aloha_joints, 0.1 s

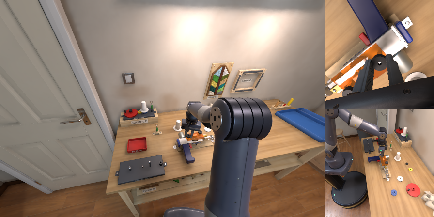R joints -8 34 82 0 64 11, 522 65 932, -1 0 -100, 6 100 0, 24. Torso joints 460. Base. Camera 28 166 1501, 80 12 -59, 14 -99 0
[-0.137, 0.596, 1.440, 0.003, 1.110, 0.193, 0.22, 0.460, 0.000, 0.000, 0.000]

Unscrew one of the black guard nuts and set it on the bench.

[-0.132, 0.592, 1.444, 0.011, 1.104, -0.330, 0.00, 0.460, 0.000, 0.000, 0.000]
